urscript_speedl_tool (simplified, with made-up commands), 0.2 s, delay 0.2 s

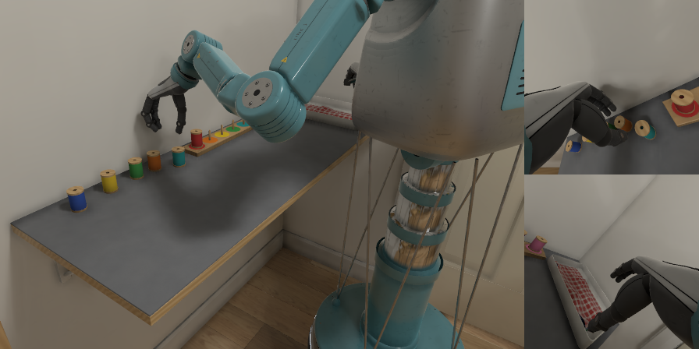R 291 325 1183, -3 86 51, -5 -51 86, 90, tips 16 -5 125, 21 99 125, 4 100 125. L -223 347 894, -2 100 1, 96 2 -28, 42, tips 15 -18 125, 21 -75 125, 4 -75 125. Base. Camera 461, 1 47 88, 100 -3 0

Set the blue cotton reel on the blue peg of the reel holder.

right: speedl(in_tool([0.000, 0.000, 0.000, 0.00, 0.00, 0.00]), a=5)
right: rq_move(15)
right: set_thumb([0.000, 0.000, 0.000])
right: set_index([0.000, 0.000, 0.000])
right: set_middle([0.000, 0.000, 0.000])
left: speedl(in_tool([-0.188, -0.091, 0.016, 0.01, -0.01, -0.41]), a=5)
left: rq_move(142)
left: set_thumb([0.000, 0.000, 0.000])
left: set_index([0.000, 0.000, 0.000])
left: set_middle([0.000, 0.000, 0.000])
set_base([0.000, 0.000, 0.00])
